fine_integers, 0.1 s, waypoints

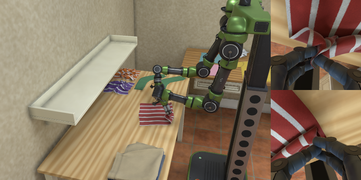R 490 -99 66, -39 -11 -92, -21 -96 20, 0, tips 0 0 140, 12 3 143, -12 3 143. L 418 92 76, -39 -10 -92, 29 -96 -1, 0, tips 0 5 142, 12 -6 144, -12 -5 144. Base. Camera 201 1634 1182, 25 -82 -51, -96 -28 -2
49014,-9949,6627,29059,-3737,-5670,0,0,21,14017,1151,333,14335,-1152,301,14345,41849,9217,7565,29966,4513,-6317,0,0,539,14152,1152,-599,14436,-1151,-497,14441,0,0,0

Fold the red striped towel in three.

47861,-10284,7427,29152,-3745,-5530,31,0,-479,14517,1151,430,14637,-1152,403,14648,40505,8827,8365,29945,4600,-6300,0,0,-1054,13255,1152,675,13775,-1151,791,13817,-11,18,-1
